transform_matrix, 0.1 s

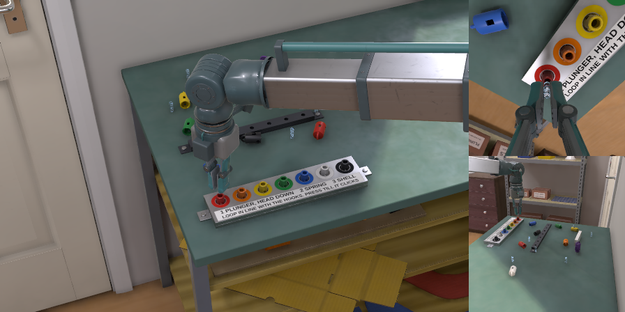R 701 -295 66, 0 0 -100, -77 64 0, 7. Base. Camera 742 738 1059, -5 -74 -67, -99 11 -5
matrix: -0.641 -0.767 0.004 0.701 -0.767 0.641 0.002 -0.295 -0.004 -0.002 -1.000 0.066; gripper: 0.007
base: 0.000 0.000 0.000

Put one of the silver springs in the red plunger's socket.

matrix: -0.641 -0.768 0.004 0.701 -0.768 0.641 0.002 -0.294 -0.004 -0.001 -1.000 0.062; gripper: 0.005
